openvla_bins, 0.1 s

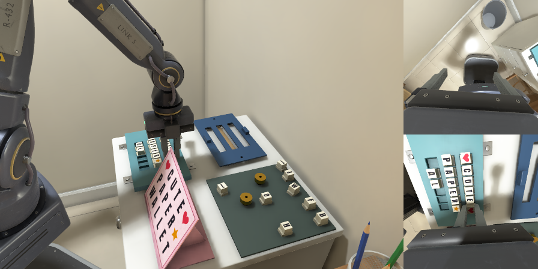R -77 48 734, 0 82 58, 95 -18 25, 17. L -531 -238 803, 0 82 58, 89 26 -37, 110. Base. Camera 1226, -1 -82 -58

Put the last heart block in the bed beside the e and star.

128 130 129 128 128 128 30 128 128 128 128 128 128 255 128 128 128
